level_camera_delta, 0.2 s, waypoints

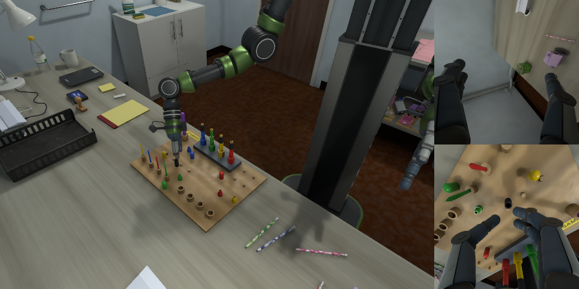R -155 689 767, 1 100 0, -11 0 99, 21, tips 0 -19 146, 12 18 146, -12 19 147. L 365 369 352, -52 51 -69, 31 86 41, 126, tips 0 75 145, 12 -74 147, -12 -74 147. Base. Camera 775, 0 65 76, 100 1 0

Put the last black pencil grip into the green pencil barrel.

R490518501500499501499t500500500i500500500m500501500 L500500500 B500500500
